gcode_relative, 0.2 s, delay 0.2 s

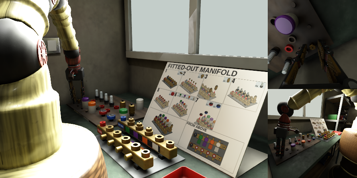R 230 804 895, 7 21 -97, -95 32 1, 34. Base. Camera 104 -442 1215, 34 91 -22, 93 -36 -3

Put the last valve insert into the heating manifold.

G91 G1 X0.0 Y0.0 Z0.0 A0.0 B0.0 C0.0 S15.2
